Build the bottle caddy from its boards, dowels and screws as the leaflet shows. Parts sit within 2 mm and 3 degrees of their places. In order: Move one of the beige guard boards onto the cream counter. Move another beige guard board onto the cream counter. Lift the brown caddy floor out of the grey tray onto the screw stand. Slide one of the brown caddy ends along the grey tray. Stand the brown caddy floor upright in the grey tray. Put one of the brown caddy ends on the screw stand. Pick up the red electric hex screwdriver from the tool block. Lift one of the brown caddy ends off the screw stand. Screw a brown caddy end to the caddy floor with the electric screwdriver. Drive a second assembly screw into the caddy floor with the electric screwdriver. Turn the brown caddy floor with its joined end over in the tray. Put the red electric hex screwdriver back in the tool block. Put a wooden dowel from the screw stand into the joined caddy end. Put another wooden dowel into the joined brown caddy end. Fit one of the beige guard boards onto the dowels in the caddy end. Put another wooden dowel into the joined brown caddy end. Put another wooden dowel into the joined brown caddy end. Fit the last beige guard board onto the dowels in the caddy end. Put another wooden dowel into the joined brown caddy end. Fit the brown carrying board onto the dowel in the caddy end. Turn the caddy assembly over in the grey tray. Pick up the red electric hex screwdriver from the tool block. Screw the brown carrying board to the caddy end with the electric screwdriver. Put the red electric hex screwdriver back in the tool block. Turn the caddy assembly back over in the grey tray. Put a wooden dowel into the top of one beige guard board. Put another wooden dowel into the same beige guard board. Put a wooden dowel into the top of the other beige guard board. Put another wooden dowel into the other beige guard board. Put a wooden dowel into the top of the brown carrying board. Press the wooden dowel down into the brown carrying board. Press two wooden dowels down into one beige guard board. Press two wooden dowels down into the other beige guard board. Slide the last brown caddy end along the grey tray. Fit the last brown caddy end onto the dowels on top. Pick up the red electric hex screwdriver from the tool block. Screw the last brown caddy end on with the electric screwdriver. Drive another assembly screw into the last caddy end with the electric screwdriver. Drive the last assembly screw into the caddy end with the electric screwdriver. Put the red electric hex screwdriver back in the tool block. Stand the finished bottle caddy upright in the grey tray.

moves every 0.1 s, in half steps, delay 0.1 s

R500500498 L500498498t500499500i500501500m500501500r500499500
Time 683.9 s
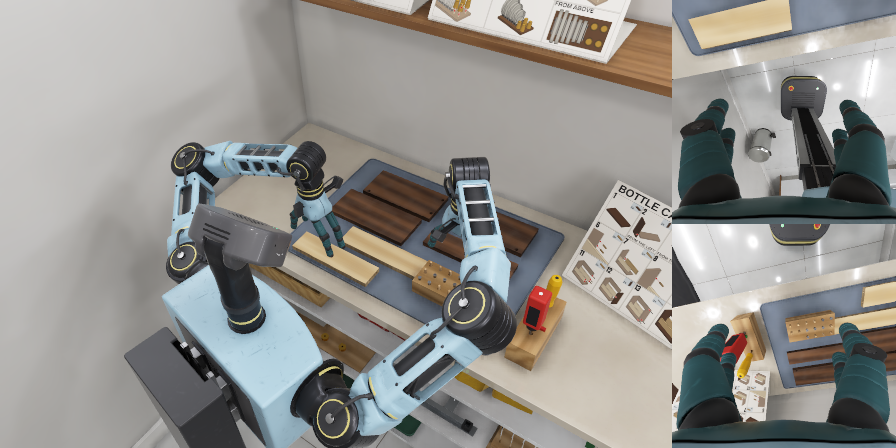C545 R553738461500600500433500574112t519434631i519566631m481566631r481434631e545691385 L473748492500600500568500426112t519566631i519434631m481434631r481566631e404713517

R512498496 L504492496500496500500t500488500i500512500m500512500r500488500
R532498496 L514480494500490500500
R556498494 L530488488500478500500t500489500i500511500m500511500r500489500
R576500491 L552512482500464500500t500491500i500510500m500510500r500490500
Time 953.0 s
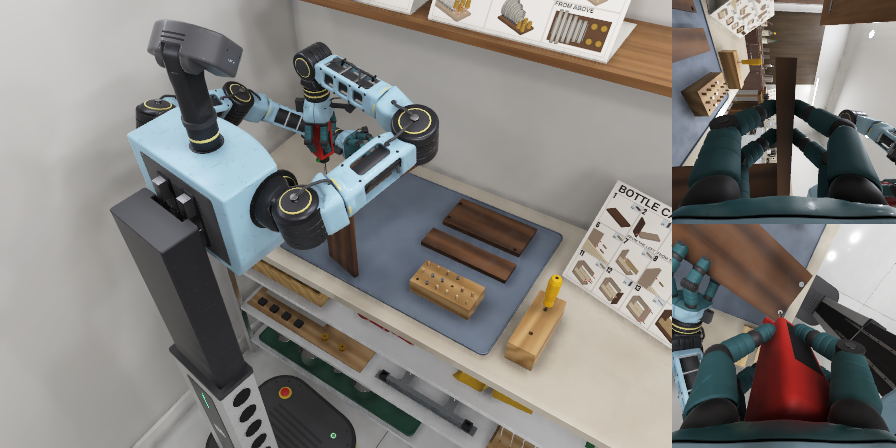C545 R479715536499600498478498402016t520485628i519517629m481519630r481483629e528672480 L511753567570494429496400505008t519512630i519488630m481487630r481512630e418710578

hold
hold
hold
hold
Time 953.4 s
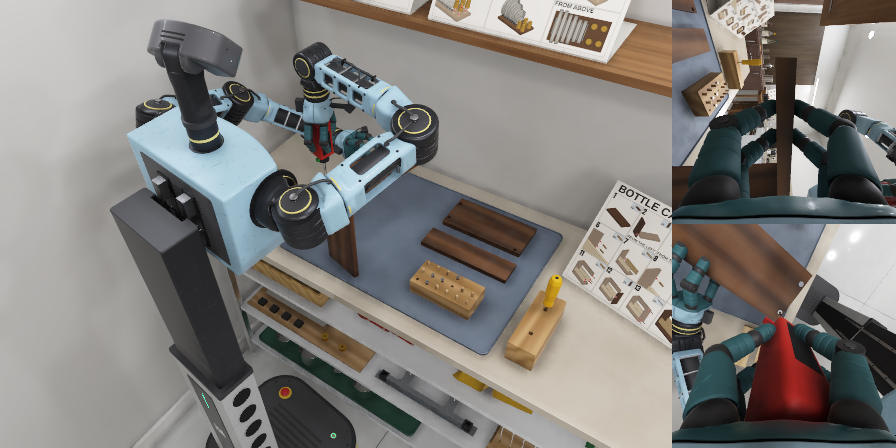C545 R478715536499600498477498403016t520485628i519517629m481519630r481483629e528672480 L511753568570494429496400505008t519512630i519488630m481487630r481512630e418710578

hold
hold
hold
Lt499469480i500544460m500544465
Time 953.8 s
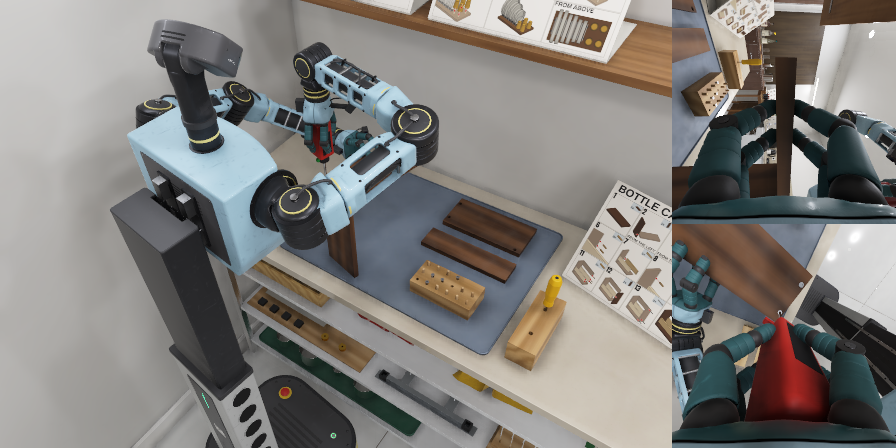C545 R479715536499600498478498402016t520485628i519517629m481519630r481483629e528672480 L511753567570494429496400505008t519512630i519488630m481487630r481512630e418710578

hold
hold
hold
hold
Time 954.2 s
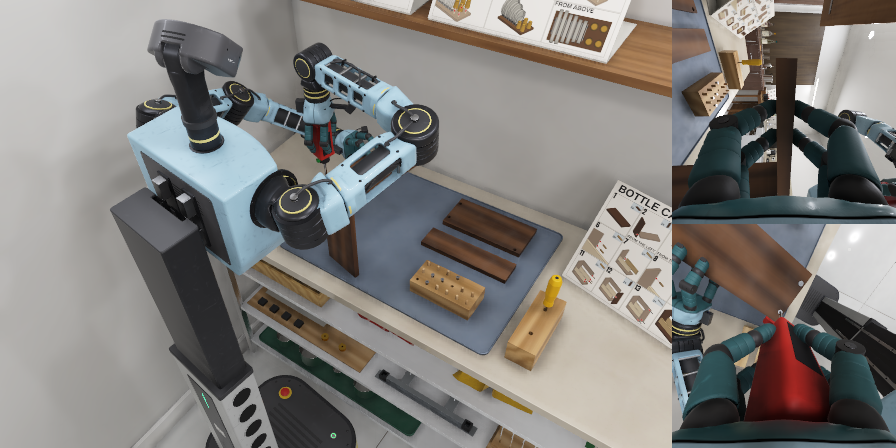C545 R479716536499600498477498403016t520485628i519517630m481518630r481483629e528672480 L511753568570494429497400505008t518512630i519488630m481487630r481512630e418710578

hold
hold
hold
hold
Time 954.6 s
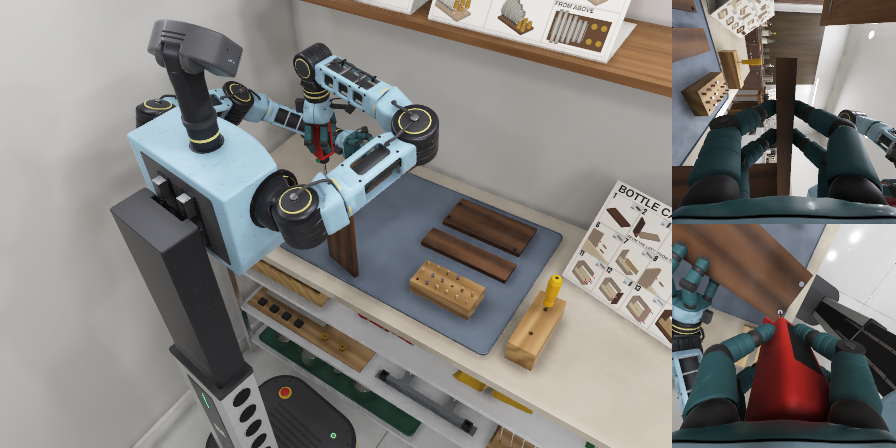C545 R479716536499600498478498403016t520485628i519517629m481519630r481483629e528672480 L511753567570494429497400505008t518512630i519488630m481487630r481512630e418710578

hold
hold
hold
hold
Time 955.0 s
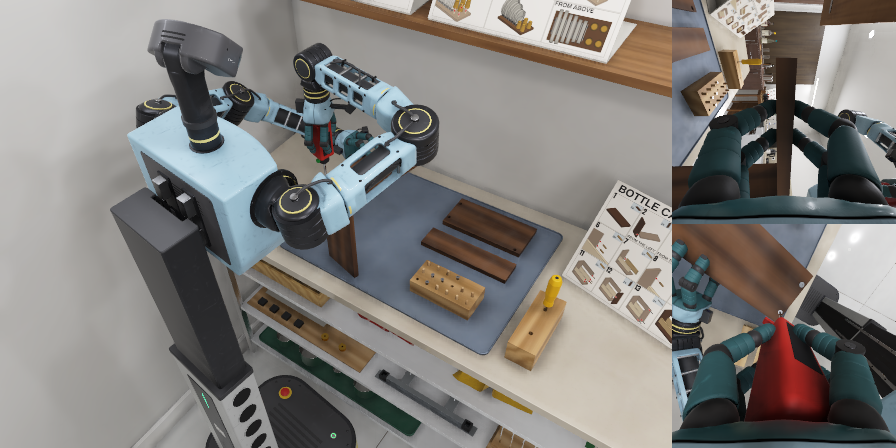C545 R479716536499600498478498402016t520485628i519517630m481519630r481483629e528672480 L511753567570494429497400505008t518512630i519488630m481487630r481512630e418710578

hold
hold
hold
hold
R498500498498502500500
